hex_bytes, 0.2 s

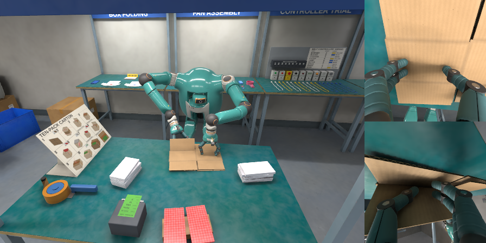R -5 736 1058, 37 67 -65, 87 0 49, 26, tips 0 -22 146, 12 21 147, -12 21 147. L 162 740 979, -2 100 -1, -100 -2 -1, 70, tips 0 44 145, 12 -43 146, -12 -44 146. Base. Camera 765, -1 46 89, 100 1 0

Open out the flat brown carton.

82D80082F800800800CB98008008008008008008008008008008008008008008006ED800800800800800800800800800800800800
